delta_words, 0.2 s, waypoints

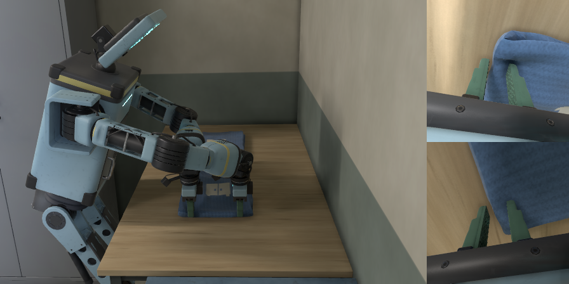R 72 802 1475, 0 99 10, 5 -10 99, 26. L -103 801 1480, -1 100 9, 3 -9 100, 26. Base. Camera 831, -1 34 94, 100 3 0

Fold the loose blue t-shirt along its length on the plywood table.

R left 1 near 12 tipnear 2 L up 1 near 12 tipnear 2 close 1 B500500500
